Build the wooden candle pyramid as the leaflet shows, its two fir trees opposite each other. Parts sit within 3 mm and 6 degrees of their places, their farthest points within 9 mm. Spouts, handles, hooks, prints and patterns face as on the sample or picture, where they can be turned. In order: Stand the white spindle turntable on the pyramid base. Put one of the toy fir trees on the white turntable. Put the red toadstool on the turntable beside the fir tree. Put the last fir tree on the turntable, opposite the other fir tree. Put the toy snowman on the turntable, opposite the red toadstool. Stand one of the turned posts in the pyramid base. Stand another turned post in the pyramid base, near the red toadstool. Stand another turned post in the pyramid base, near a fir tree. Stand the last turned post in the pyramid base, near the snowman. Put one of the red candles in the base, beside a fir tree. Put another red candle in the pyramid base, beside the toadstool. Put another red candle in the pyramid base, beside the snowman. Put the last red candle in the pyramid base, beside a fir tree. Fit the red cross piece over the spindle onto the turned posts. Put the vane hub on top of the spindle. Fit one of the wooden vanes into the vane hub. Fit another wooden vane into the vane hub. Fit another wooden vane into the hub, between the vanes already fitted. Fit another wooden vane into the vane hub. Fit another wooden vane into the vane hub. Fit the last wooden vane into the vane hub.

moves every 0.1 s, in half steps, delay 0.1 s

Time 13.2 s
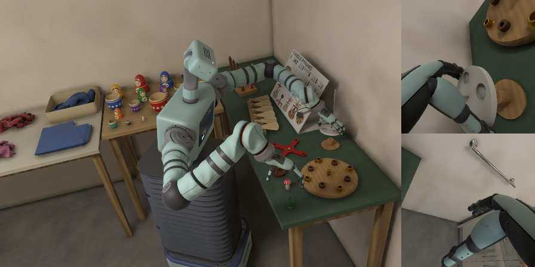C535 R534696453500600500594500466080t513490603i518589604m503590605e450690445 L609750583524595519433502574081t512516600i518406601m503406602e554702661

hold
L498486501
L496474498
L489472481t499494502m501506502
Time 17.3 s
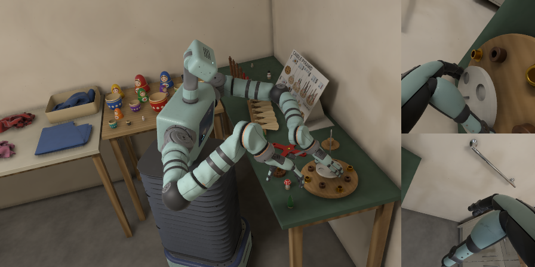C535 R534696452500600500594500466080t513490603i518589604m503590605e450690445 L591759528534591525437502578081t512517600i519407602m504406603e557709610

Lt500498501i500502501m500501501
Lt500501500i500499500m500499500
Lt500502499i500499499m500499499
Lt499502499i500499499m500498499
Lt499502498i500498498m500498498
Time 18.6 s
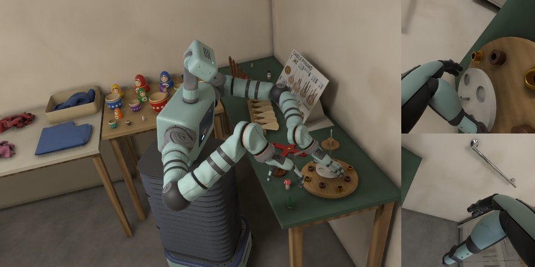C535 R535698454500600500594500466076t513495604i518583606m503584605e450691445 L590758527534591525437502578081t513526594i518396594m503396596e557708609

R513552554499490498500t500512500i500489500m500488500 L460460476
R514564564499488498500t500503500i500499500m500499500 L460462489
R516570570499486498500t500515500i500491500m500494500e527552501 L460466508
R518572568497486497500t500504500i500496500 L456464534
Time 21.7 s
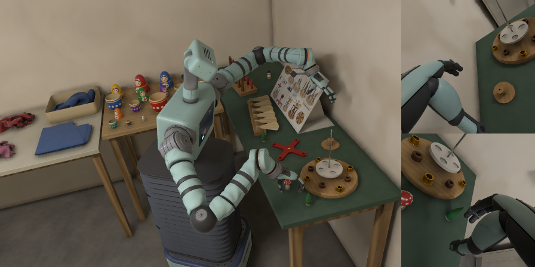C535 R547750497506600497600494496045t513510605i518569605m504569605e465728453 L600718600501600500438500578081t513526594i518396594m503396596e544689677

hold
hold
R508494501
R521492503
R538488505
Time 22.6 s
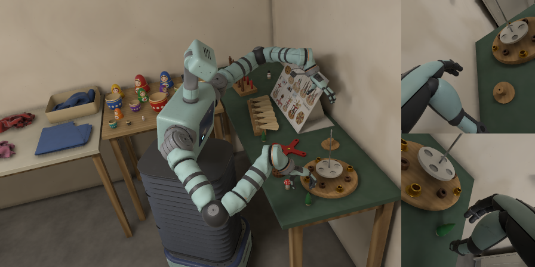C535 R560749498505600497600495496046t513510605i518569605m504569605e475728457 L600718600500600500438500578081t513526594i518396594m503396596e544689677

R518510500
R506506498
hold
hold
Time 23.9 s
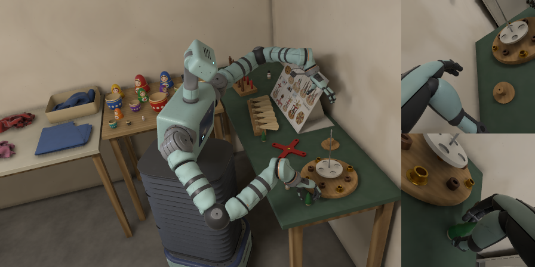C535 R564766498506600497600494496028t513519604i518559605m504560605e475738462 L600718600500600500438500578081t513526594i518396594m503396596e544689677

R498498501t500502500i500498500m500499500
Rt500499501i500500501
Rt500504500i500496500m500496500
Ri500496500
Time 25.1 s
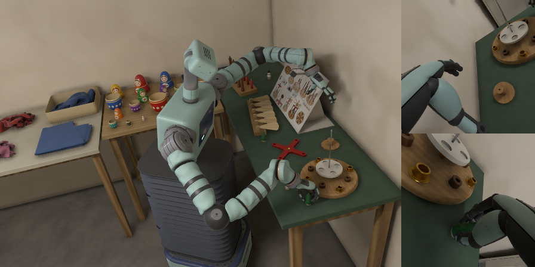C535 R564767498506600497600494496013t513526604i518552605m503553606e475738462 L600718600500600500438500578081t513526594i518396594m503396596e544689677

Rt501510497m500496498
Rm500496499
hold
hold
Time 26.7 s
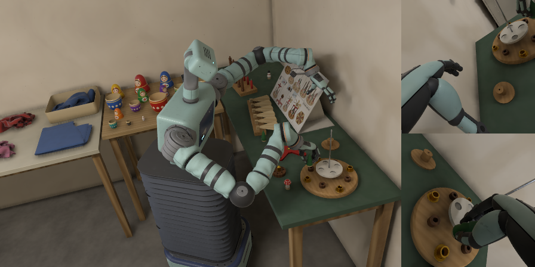C535 R576746535506600498599495515012t513526604i517551606m503552605e503728481 L600718600500600500438500578081t513526594i518396594m503396596e544689677

R566500529
R561512501
R544518487
R526518484
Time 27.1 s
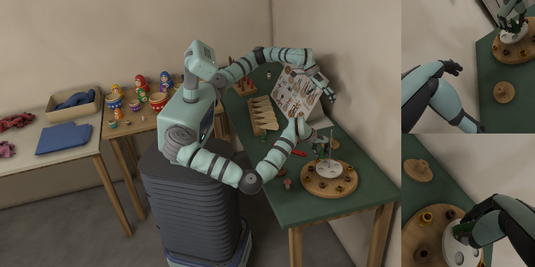C535 R589748538506600498598495518012t513526604i517551606m503552605e508726489 L600718600500600500438500578081t513526594i518396594m503396596e544689677

R509508490
R501500494
L497496500
hold
R497498500
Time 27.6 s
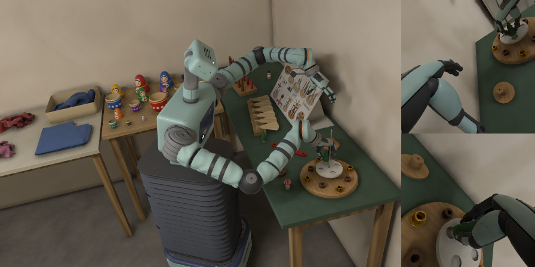C535 R591749537506600499598494517012t513526604i517551606m503552605e508726489 L600718600500600500438500578081t513526594i518396594m503396596e544689677

hold
R496500501
R497504505
R496506508
R497504503
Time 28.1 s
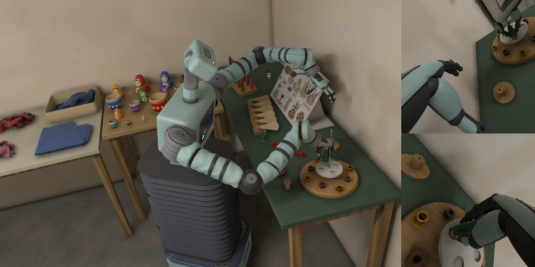C535 R591751538506600499598494517012t513526604i517551606m503552605e508727490 L600718600500600500438500578081t513526594i518396594m503396596e544689677

R497504500
R496504498
R496504498
R497502500
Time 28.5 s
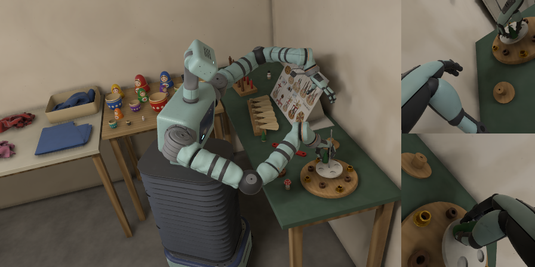C535 R590752538506600499598494517012t513526604i517551606m503552605e508728490 L600718600500600500438500578081t513526594i518396594m503396596e544689677

R497500500
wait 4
R497498497
hold
hold
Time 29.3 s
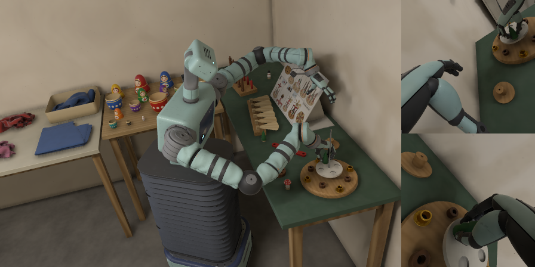C535 R591753538506600499598494517012t513526604i517551606m503552605e508728490 L600718600500600500438500578081t513526594i518396594m503396596e544689677

hold
Rt501505499i500496499m500499500
Rt500499500i500499500m500499500
Ri500501500m500501500
Rt500499500i500502500m500502500
Rt500499500i500503500m500503500
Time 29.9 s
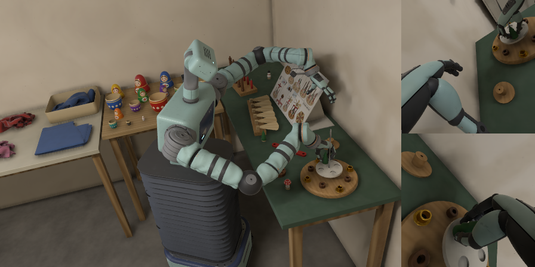C535 R591753538506600499598494517015t512524604i518552606m503553605e508728490 L600718600500600500438500578081t513526594i518396594m503396596e544689677

Rt500497500i500503500m500503500
Rt500491500i500509500m500508500
Ri500509500m500508500
hold
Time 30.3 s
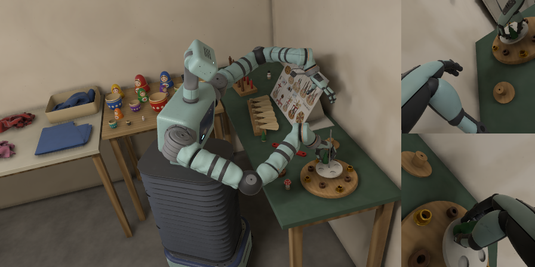C535 R591753538506600499598494517026t512520604i518559606m503559605e508728490 L600718600500600500438500578081t513526594i518396594m503396596e544689677

hold
hold
hold
R496488498
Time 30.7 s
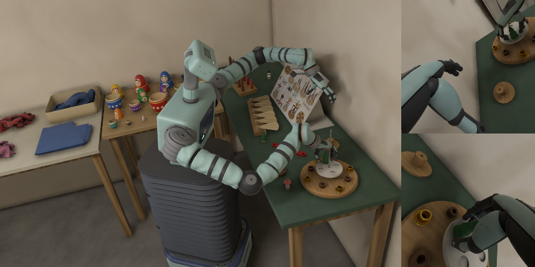C535 R591753538506600499598494517035t512516604i518563606m503563605e508728490 L600718600500600500438500578081t513526594i518396594m503396596e544689677

R496474498
R497456500
R497440500
R494438502t500495500i500504500m500505500
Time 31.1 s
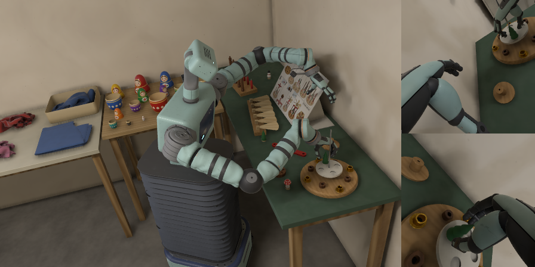C535 R590747538506600499598494517035t512516604i518563606m503563605e509726490 L600718600500600500438500578081t513526594i518396594m503396596e544689677

R491448505t500493500i500506500m500507500
R474460506500502500500
R450470508500506500500
R428482500500514500500
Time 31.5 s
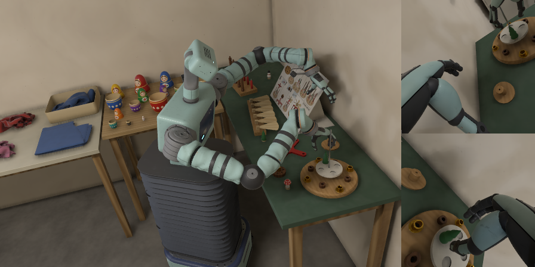C535 R585736540507600498599494515047t512509604i518569606m503570605e510721488 L601718600500600500438500578081t513526594i518396594m503396596e544689677

R412498485498522501500
R409514469497528500500
R412524456497528500500
R417530450497528503500e457522455
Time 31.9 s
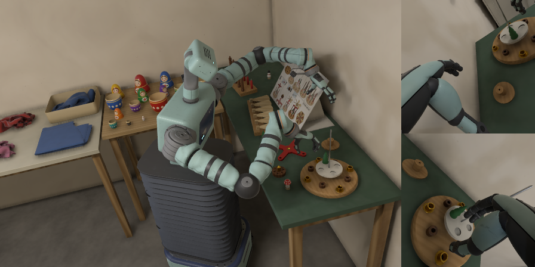C535 R566738534508600496600492497048t512509604i518569606m503570605e502724478 L600718600500600500438500578081t513526594i518396594m503396596e544689677

R422538447497530503500
R432546453497530503500
R442554462497528503500
R457552473498522501500
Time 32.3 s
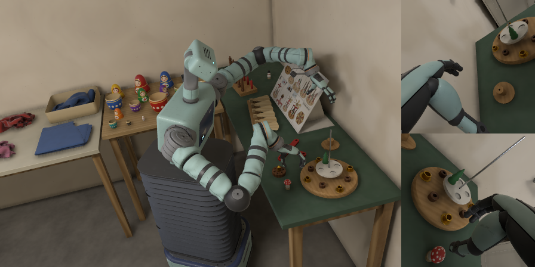C535 R553747525506600493597493478048t512509604i518569606m503570605e495727471 L600718600500600500438500578081t513526594i518396594m503396596e544689677

R474540485
R488522492
R495508497
hold
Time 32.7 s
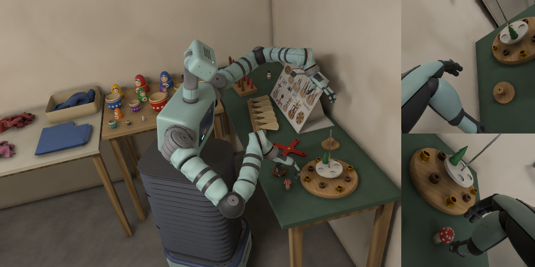C535 R549755522505600492596493471048t512509604i518569606m503570605e489732468 L600718600500600500438500578081t513526594i518396594m503396596e544689677

hold
hold
R496512501
R494528502t500504500i500498500m500497500
R496542501t500506500i500496500m500495500
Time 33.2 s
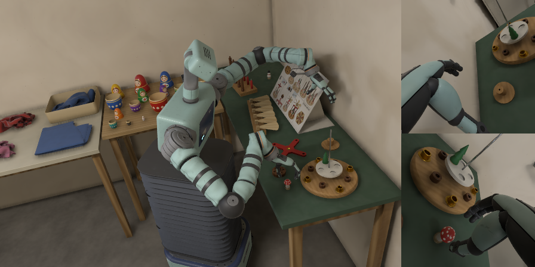C535 R549757522505600492596493471048t512509604i518569606m503570605e488734468 L600718600500600500438500578081t513526594i518396594m503396596e544689677

R497550500m500495500
R497544500t500505500i500495500m500495500
R497532500500502500500t501500500i500498500m500499500
R497516500t501505499i500495499m500498499
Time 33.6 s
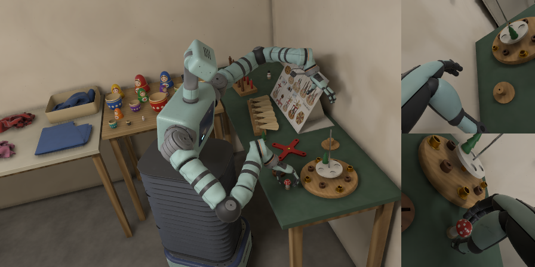C535 R549767522505600492595493471036t512515604i518564606m503564605e485739469 L600718600500600500438500578081t513526594i518396594m503396596e544689677

R497504500500500500500t500501500i500497500m500498500
Rt500502500i500497500m500499500
Rt500505500i500495499m500497500
Rt500503500i500495500m500496500
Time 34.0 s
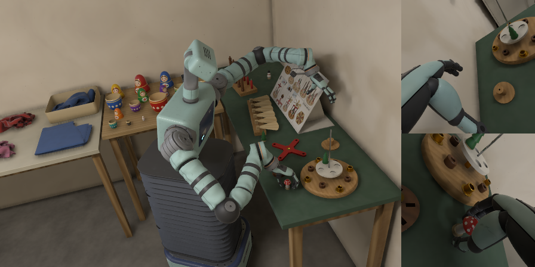C535 R548769522504600492595493471032t513517604i518561606m503563605e485740470 L600718600500600500438500578081t513526594i518396594m503396596e544689677

Rt500504500i500495500m500495500
Rt500503500i500496500m500495500
Rt500503500i500495500m500495500
Rt500503500i500495500m500495500
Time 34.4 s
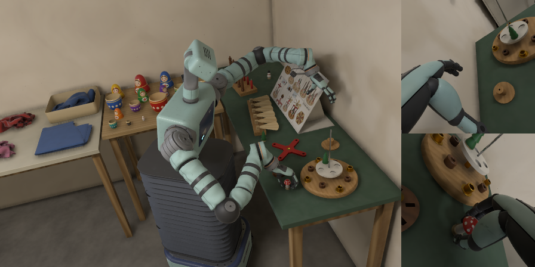C535 R548769522504600492595493471021t513521604i518555605m503557605e485740469 L600718600500600500438500578081t513526594i518396594m503396596e544689677

Rt500503500i500495500m500495500
Rt500504500i500495500m500495500
Ri500495500m500495500
Rt499499500i500499500m500495500
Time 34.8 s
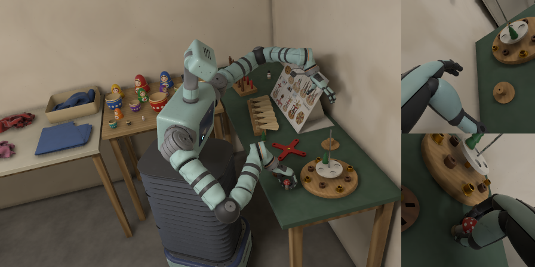C535 R548769522504600492595493471012t513524604i518549606m503550605e485740469 L600718600500600500438500578081t513526594i518396594m503396596e544689677

Rm500495500
Rt500499500m500495500
Rm500495500
Rt500504499i500496499m500500499
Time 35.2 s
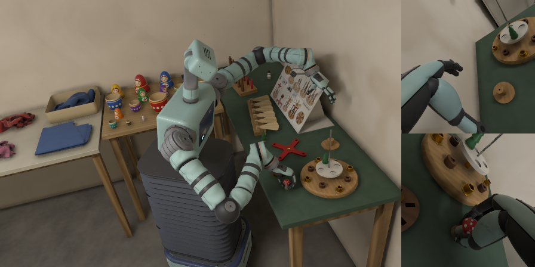C535 R548769522504600492595493471011t513523605i518549606m503544606e485740469 L600718600500600500438500578081t513526594i518396594m503396596e544689677

Rt501509498i500493498m500499499
Rt501511497i500492497m500499498
Rt501510498i499493498
Rt501506499i499495499m501500500
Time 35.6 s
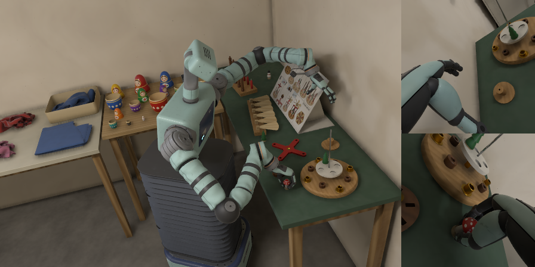C535 R548769522504600492595493471008t512525604i518548605m503544604e485740469 L600718600500600500438500578081t513526594i518396594m503396596e544689677

Rt501507498i499494498
hold
Rm500499499
R499494498
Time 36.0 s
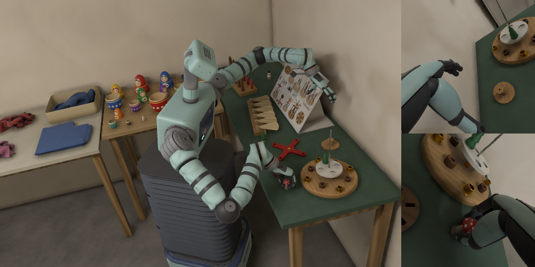C535 R548769522504600492595493471008t512525604i518548605m504544604e485740469 L600718600500600500438500578081t513526594i518396594m503396596e544689677

R500482500
R504470502500504500500
R522456505500516500500
R542444507500526500500
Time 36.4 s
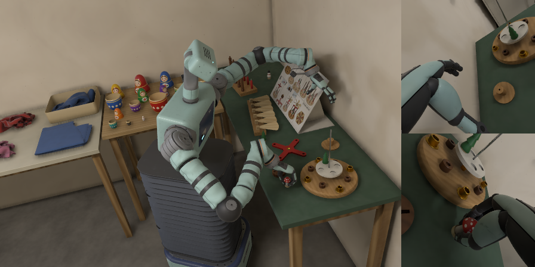C535 R551763522504600492594494466008t512525604i518547605m504544604e489738472 L600718600501600500438500578081t513526594i518396594m503396596e544689677

R562440509500534500500
R576444513500538500500
R584454513499538498500t502508498m500499500
R586464512499538498500t502509498i499493497
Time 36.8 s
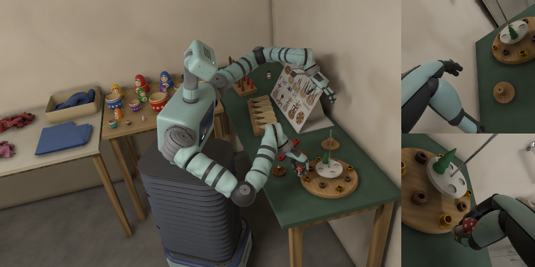C535 R567752525501600491581494442008t512525604i518548605m504544604e504730485 L601718600500600500438500578081t513526594i518396594m503396596e544689677

R577476511500536497500t502510498i499492497
R563490510500532497500t502511497
R545502507500522497500
R527510504500510497500m500498499
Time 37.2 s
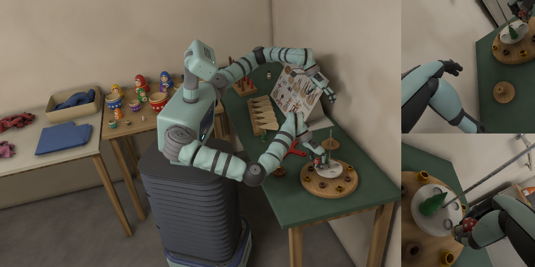C535 R581750527499600491566494425008t513525604i517548605m504544604e512724496 L601718600500600500438500578081t513526594i518396594m503396596e544689677

R511506501
R500500500499500498500
hold
hold
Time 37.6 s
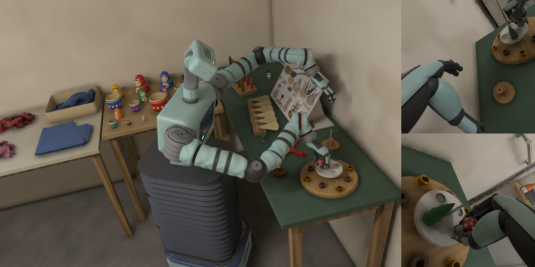C535 R584751528499600491564493424008t513525604i517548605m504544604e514723500 L600718600500600500438500578081t513526594i518396594m503396596e544689677

R496502498497500497500
R497506497496500495500
R497506500
R497504500
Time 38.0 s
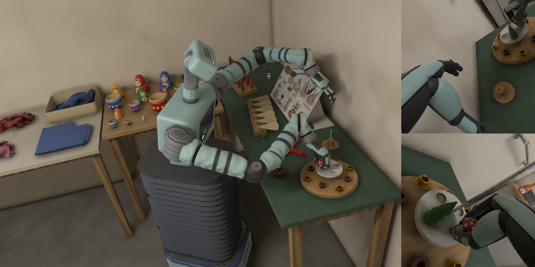C535 R584753527501599489564491424008t513525604i517548605m504544604e513724500 L600718600500600500438500578081t513526594i518396594m503396596e544689677

R496504498
R496504498
R497504500
R497502500
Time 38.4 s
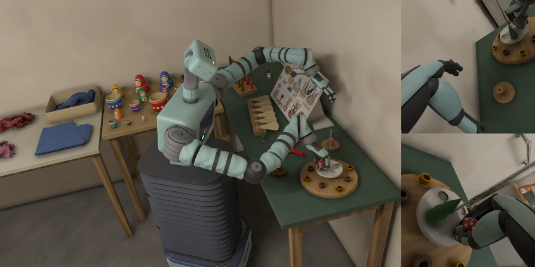C535 R584755527501599489564491424008t513525604i517548605m504544604e513724500 L600718600500600500438500578081t513526594i518396594m503396596e544689677

hold
hold
Rt501508498i500493497
Rt500503499i500497499m500499500
